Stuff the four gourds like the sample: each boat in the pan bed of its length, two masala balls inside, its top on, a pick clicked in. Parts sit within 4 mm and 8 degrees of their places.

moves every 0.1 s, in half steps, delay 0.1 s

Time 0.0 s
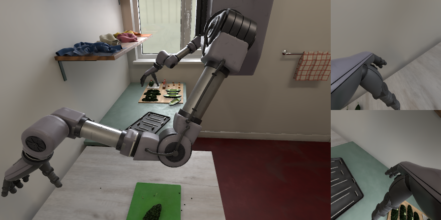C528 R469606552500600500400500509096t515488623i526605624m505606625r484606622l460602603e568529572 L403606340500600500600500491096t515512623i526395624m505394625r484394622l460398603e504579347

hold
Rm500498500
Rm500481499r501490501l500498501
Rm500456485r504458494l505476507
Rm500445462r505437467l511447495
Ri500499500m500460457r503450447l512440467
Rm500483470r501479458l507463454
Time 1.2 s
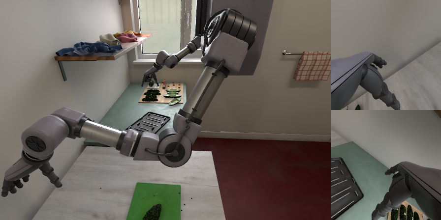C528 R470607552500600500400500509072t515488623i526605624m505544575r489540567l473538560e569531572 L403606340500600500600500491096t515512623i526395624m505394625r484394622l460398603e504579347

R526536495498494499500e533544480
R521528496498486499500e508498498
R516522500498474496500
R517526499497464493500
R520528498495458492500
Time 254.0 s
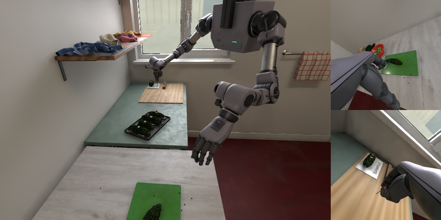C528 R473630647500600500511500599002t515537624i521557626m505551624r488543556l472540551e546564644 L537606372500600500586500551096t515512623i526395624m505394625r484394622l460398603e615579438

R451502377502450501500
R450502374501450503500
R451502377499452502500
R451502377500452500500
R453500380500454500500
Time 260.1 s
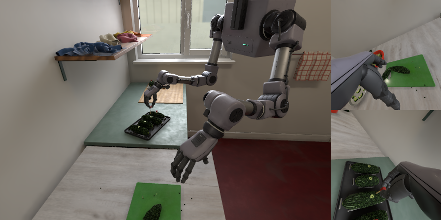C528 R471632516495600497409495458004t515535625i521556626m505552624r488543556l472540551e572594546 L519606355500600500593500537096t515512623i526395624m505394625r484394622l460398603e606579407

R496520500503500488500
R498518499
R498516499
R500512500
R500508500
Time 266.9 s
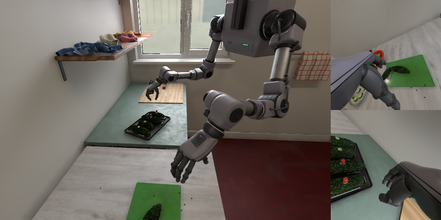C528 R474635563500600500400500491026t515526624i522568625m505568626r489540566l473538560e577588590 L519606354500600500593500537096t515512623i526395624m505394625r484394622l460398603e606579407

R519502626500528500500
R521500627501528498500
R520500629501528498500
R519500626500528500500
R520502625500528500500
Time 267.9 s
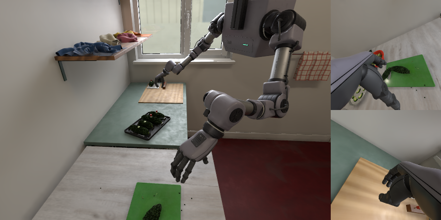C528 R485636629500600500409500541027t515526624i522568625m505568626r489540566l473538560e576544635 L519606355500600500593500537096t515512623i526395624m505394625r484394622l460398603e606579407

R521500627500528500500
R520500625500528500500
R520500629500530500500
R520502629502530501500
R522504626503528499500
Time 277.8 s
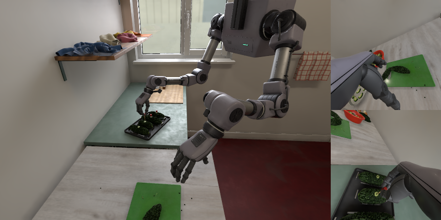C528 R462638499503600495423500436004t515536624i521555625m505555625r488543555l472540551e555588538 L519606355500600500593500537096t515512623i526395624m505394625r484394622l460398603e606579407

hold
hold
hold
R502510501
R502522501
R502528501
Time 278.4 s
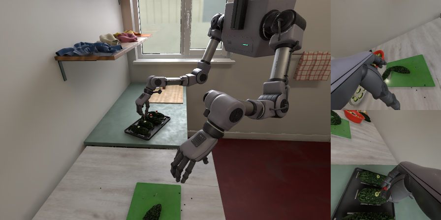C528 R462639499503600495423500436004t515536624i521555625m505555625r488543555l472540551e555588538 L519606355500600500593500537096t515512623i526395624m505394625r484394622l460398603e606579407

R500528500m500496499
R498524499
R500518500
R500512500
R500512500
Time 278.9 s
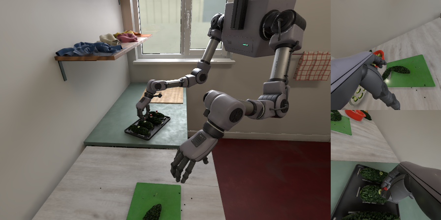C528 R462645499503600495423500436004t515536624i521556625m505555626r488543555l472540551e555587538 L519606355500600500593500537096t515512623i526395624m505394625r484394622l460398603e606579407

R500512500
R500510500
hold
hold
hold
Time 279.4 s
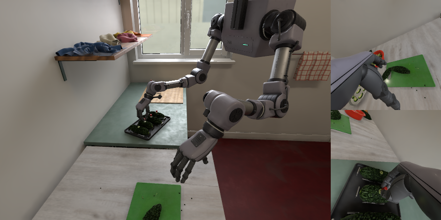C528 R461647499503600495423499436003t514537624i521556625m505555626r488543555l472540551e554587538 L519606355500600500593500537096t515512623i526395624m505394625r484394622l460398603e606579407

R504498500
R504490500
R500490500
R496494500
R496504500
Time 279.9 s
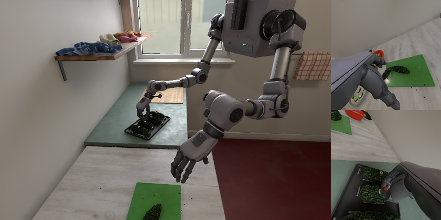C528 R462645499503600495423499436004t514537624i521556625m505555626r488543555l472540551e554587538 L519606355500600500593500537096t515512623i526395624m505394625r484394622l460398603e606579407

R497510501
R500512500
R500510500
hold
hold
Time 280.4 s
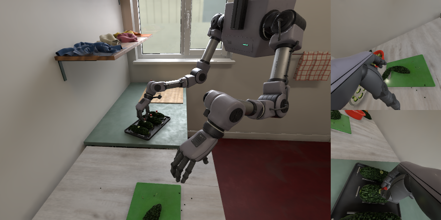C528 R461648499503600495423500436004t514537624i521556625m505555626r488543555l472540551e554587538 L519606355500600500593500537096t515512623i526395624m505394625r484394622l460398603e606579407

Rt501509497m500495497
hold
Rt501506498i500496498m500496498
Rt500502500i500499500m500499500
Rt499500500i500501500m500501500
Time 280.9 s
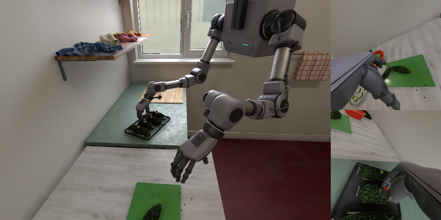C528 R461648499503600495423500436004t515536624i521556625m505555625r488543555l472540551e554587538 L519606355500600500593500537096t515512623i526395624m505394625r484394622l460398603e606579407

Rt500499500m500501500
R500502500i500501500m500501500
Rt500499500i500501500m500501500
Rt500497500i500503500m500503500
Rt500493500i501507500m500509500r500499503l500499502
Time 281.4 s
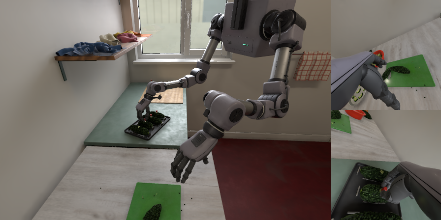C528 R461648499503600495423500436008t514534624i521558625m505557626r488543555l472540551e554587538 L519606355500600500593500537096t515512623i526395624m505394625r484394622l460398603e606579407

Ri501507500r500499505l501498505
Rt501496500r500499506l501498506
Rt501500500r500499506l500499505
Ri500501500r500499505l500500503
R500498500r500499504l500500502
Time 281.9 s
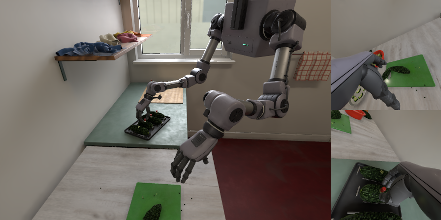C528 R461648499503600495423500436022t515528624i522565625m505566626r489541563l473538558e554587538 L519606355500600500593500537096t515512623i526395624m505394625r484394622l460398603e606579407

R500486500
R500474500
R500472500
R497478498
R485488486505500503500
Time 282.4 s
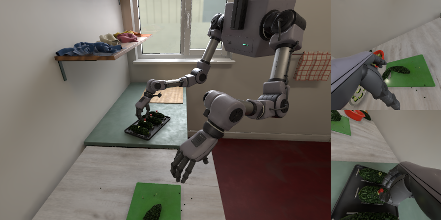C528 R461643499503600495423499436022t515529624i522565625m505566626r489540566l473538559e554587538 L519606355500600500593500537096t515512623i526395624m505394625r484394622l460398603e606579407

R474498477510500506500
R479508480
R490514494
R502518504
R510516503
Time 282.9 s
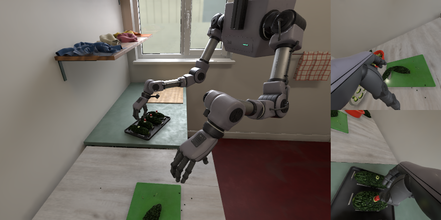C528 R457644496501600500423500436021t515529624i522565625m505566626r489540566l473538559e551585534 L519606355500600500593500537096t515512623i526395624m505394625r484394622l460398603e606579407

R514522504t500499501
R517526503t499497501
Rt499494502
Rt499492502
R506514501t499490503
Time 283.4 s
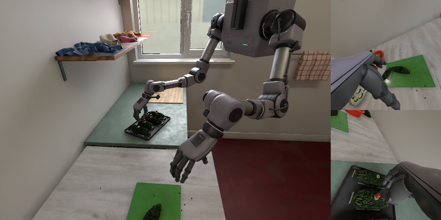C528 R457645496500600500423500436016t516534623i522565625m505566626r489540566l473538559e552585534 L518606355500600500593500537096t515512623i526395624m505394625r484394622l460398603e606579407

R502504501t499489503
R500492500t499489503
R500484500t499492501
R498484499t500497500
Rt500503499
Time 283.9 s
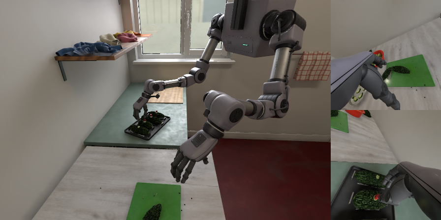C528 R457642496501600500423500436028t514523626i522565625m505566626r489540566l473538559e551585534 L519606355500600500593500537096t515512623i526395624m505394625r484394622l460398603e606579407

Rt501505499
R500500500t501505499
R501496503t500501500i500502500m500502500
R502484515t500499500
R506472536500502500500i500502500
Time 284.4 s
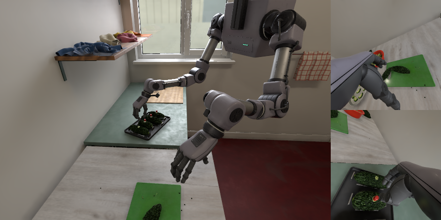C528 R457641497501600500423500436024t515527625i522566625m505567626r489540566l473538559e552585535 L519606355500600500593500537096t515512623i526395624m505394625r484394622l460398603e606579407

R513472571500512500500
R519482600500524500500
R525492621500530500500
R525496628500532500500
R527498633500534500500
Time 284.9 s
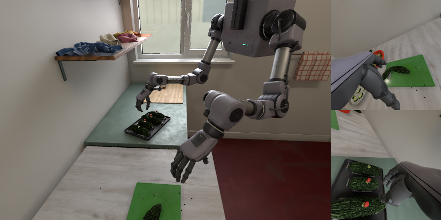C528 R462636520500600499414500450027t515526625i522568625m505568626r489540566l473538559e562592553 L519606355500600500593500537096t515512623i526395624m505394625r484394622l460398603e606579407

R525500632500534500500
R526502630501534498500
R527502633501534498500
R525500632500532500500
R526500635502534501500
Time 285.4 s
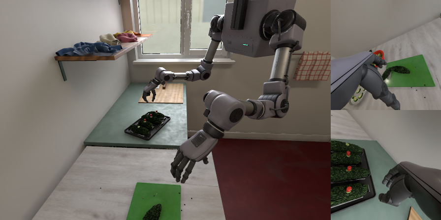C528 R469636554500600499402500478027t515526625i522568625m505568626r489540566l473538559e572590583 L519606355500600500593500537096t515512623i526395624m505394625r484394622l460398603e606579407

R525500632502534501500
R525502632500534500500
R527502633501534498500
R525500632501532498500
R527500633500534500500
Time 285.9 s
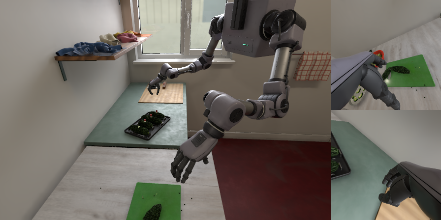C528 R475636589500600500400500509027t515526625i522568625m505568626r489540566l473538559e578574613 L519606355500600500593500537096t515512623i526395624m505394625r484394622l460398603e606579407

R526500635500534500500
R526500630500534500500
R524500629500534500500
R527502633500534500500
R526500635500534500500
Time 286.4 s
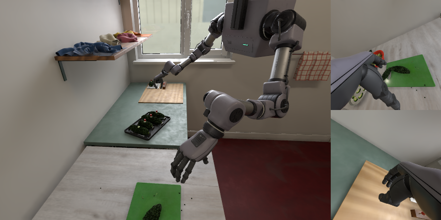C528 R482636623500600499407500538027t515526625i522568625m505568626r489540566l473538559e577549632 L519606355500600500593500537096t515512623i526395624m505394625r484394622l460398603e606579407

R525500632502534501500
R524500629502534501500
R528502632500534500500
R526502630501534498500
R523504620501530498500
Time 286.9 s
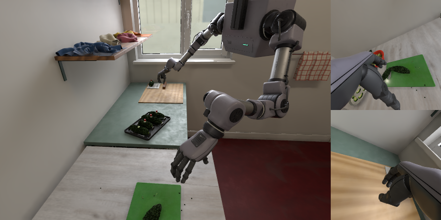C528 R489636658500600499423500564027t515526625i522568625m505568626r489540566l473538559e573538636 L519606355500600500593500537096t515512623i526395624m505394625r484394622l460398603e606579407

R520510601502526501500
R514516569502518501500
R509522543503512499500
R502516515
R501508503
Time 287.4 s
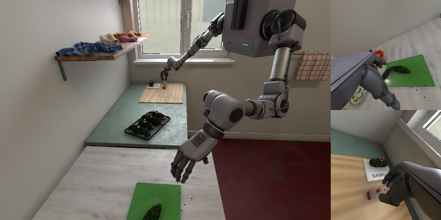C528 R493639678500600500436500577027t515526625i522568625m505568626r489540566l473538559e573547633 L519606355500600500593500537096t515512623i526395624m505394625r484394622l460398603e606579407

R500500500500500500500
R500500500
hold
hold
hold
R496510502t500501500i500499500m500499500
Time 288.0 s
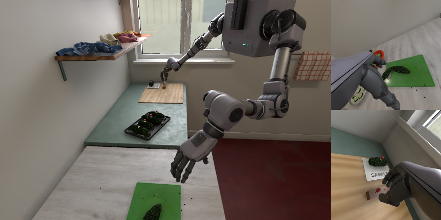C528 R493640678500600500436500577027t515526625i522568625m505568626r489540566l473538559e573547633 L519606355500600500593500537096t515512623i526395624m505394625r484394622l460398603e606579407

R492522505
R493532503i500499500
R496534500
R498530499
R500522500
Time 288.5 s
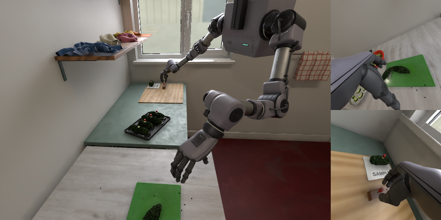C528 R492646679500600499436501577025t515527625i522567625m505567626r489540566l473538559e570558626 L519606355500600500593500537096t515512623i526395624m505394625r484394622l460398603e606579407

R500512500
hold
hold
hold
Rt500504500i500497500m500496500
Rt500506500i500496500m500494500
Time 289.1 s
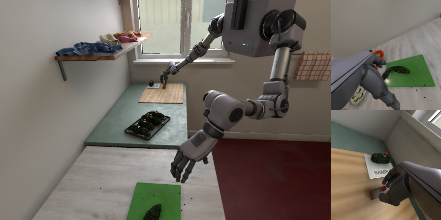C528 R492648679500600500436500577025t515527625i522567625m505567626r489540566l473538559e570559624 L519606355500600500593500537096t515512623i526395624m505394625r484394622l460398603e606579407

Ri500495500m500494500
Rt500505500i500495500m500494500
Rt500505500i500495500m500494500
Rt500505500i500495500m500494500
Rt500505500i500495500m500494500
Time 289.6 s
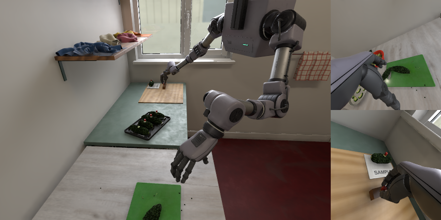C528 R492648679500600500436500577008t515535625i522559625m505557626r489540566l473538559e570559624 L519606355500600500593500537096t515512623i526395624m505394625r484394622l460398603e606579407

Rt500501500i500498500
Rt501506498i500498499m500498498
Rt501511496i500497498m500497497r500500497l500500498
Rt501512496i500496498
Rt501510497i500495498m500496498r500500497l500500497
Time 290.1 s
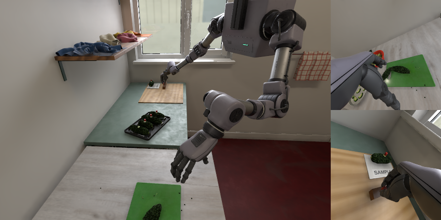C528 R492648679500600500436500577004t515538624i521558625m505555625r489540564l473538558e570559624 L519606355500600500593500537096t515512623i526395624m505394625r484394622l460398603e606579407

R499490502i499494498r500500497
R499470502m500495498l500500498
R496448491502496501500t501509497r500500497l500500498
R493432473502488501500t501510497i499493498r500501497l500500498
R488436439500480500500l500501498
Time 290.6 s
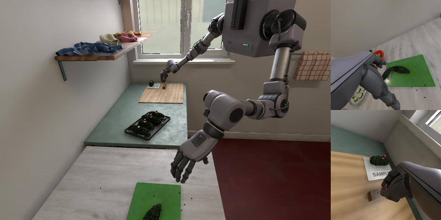C528 R491641678499600501434499575003t515538624i521558625m505554625r489540560l473538555e573547633 L519606355500600500593500537096t515512623i526395624m505394625r484394622l460398603e606579407

R480448401500474500500r500501497l500501498
R475468375498470499500r500501498l500501498
R476484366498470499500
R477494369497470501500
R476498366497470501500t501510496r500501499l500501499
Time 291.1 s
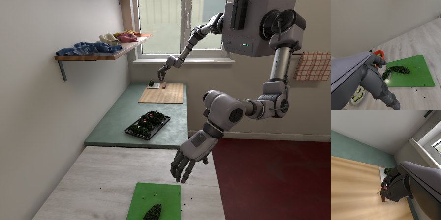C528 R486631650499600502418498558003t515538624i521558625m505554625r488542557l473539552e567528638 L519606355500600500593500537096t515512623i526395624m505394625r484394622l460398603e606579407

R476500371500470500500
R474500370500470500500
R472502368499468502500
R473502371499470502500
R476500371499470502500
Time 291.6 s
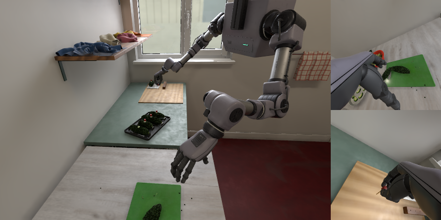C528 R479631616498600501406498533003t515538624i521558625m505554625r488543556l472540551e577555629 L519606355500600500593500537096t515512623i526395624m505394625r484394622l460398603e606579407

R476500371501470503500
R474500370501470503500
R474502370500470500500
R475500372500470500500
R474500370499468502500
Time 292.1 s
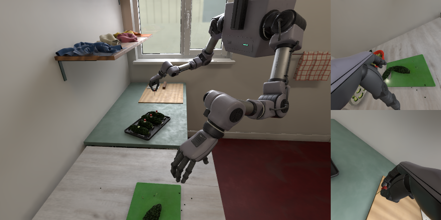C528 R472631583497600501400497508003t515538624i521558625m505554625r488543556l472540551e576581603 L519606355500600500593500537096t515512623i526395624m505394625r484394622l460398603e606579407

R476500371499470502500
R476500373499470502500
R475500372501470503500
R474502370499470502500
R474502370500470500500
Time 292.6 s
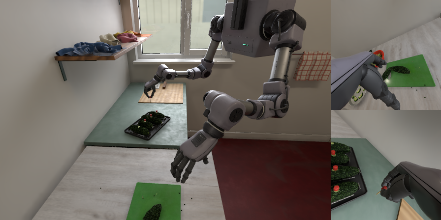C528 R466631549495600499402495480003t515538624i521558625m505554625r488543556l472540551e569592571 L519606355500600500593500537096t515512623i526395624m505394625r484394622l460398603e606579407

R476500373500470500500
R475500372499470502500
R475500372499472502500
R475500375499472502500
R475500372499470502500
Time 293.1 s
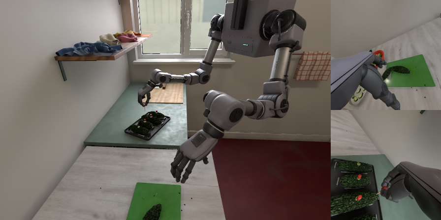C528 R459631515495600498411495455003t515538624i521558625m505554625r488543556l472540551e560590543 L519606355500600500593500537096t515512623i526395624m505394625r484394622l460398603e606579407

R476500378499472502500
R479500391499476502500
R484502415499482502500
R489504442497488501500
R494504464
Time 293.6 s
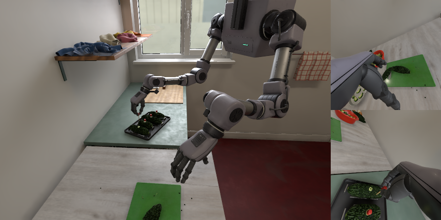C528 R454631487495600497423494437003t515538624i521558625m505554625r488543556l472540551e550582528 L519606355500600500593500537096t515512623i526395624m505394625r484394622l460398603e606579407

R498502485500498500500
hold
hold
hold
hold
hold
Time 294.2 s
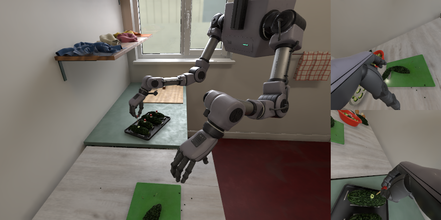C528 R453632484495600496424493436003t515538624i521558625m505554625r488543556l472540551e549581526 L519606355500600500593500537096t515512623i526395624m505394625r484394622l460398603e606579407

hold
R502510501495500497500
R502520504491500495500
R502526504491500495500
R501524503495500497500
R500518500497500498500
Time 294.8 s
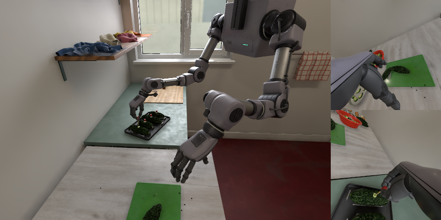C528 R454636485498600491423493436003t515538624i521558625m505554625r488543556l472540551e548582529 L519606355500600500593500537096t515512623i526395624m505394625r484394622l460398603e606579407

R500512500
R500508500
hold
hold
hold
R501510498t500509497i499492497m500497498
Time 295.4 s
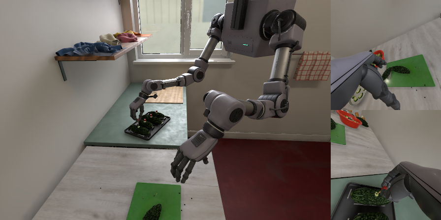C528 R453638485498600490423493436003t515538624i521558625m505554625r488543556l472540551e548581529 L519606355500600500593500537096t515512623i526395624m505394625r484394622l460398603e606579407

R501520498
R500526500
R499528502
R500524500
R500520500
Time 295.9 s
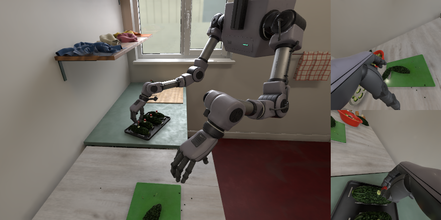C528 R454644485498600490423493436003t514538624i521557625m505554625r488543556l472540551e547581529 L519606355500600500593500537096t515512623i526395624m505394625r484394622l460398603e606579407

R500514500
R500510500
R500508500t502509497
R500510500
hold
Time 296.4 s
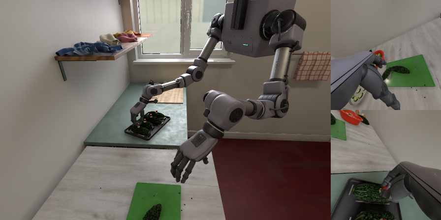C528 R454647484498600490423493436003t514537624i521557625m505554625r488543556l472540551e546580529 L519606355500600500593500537096t515512623i526395624m505394625r484394622l460398603e606579407

hold
hold
Rt501505499i500496499m500498500
Rt500501500i500499500m500499500
Rt500499500i500501500m500501500
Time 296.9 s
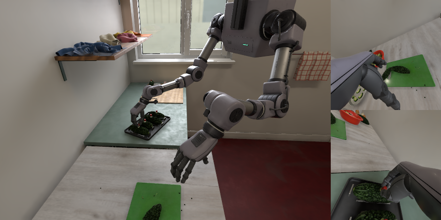C528 R454648484498600490423493436004t515537624i521558625m505554626r488543556l472540551e546580529 L519606355500600500593500537096t515512623i526395624m505394625r484394622l460398603e606579407

hold
Rt500499500i500501500m500502500
Rt500499500i500501500m500502500
Rt500495500i500505500m500506500
Rt500493500i501507500m500510500r500498505l500499504
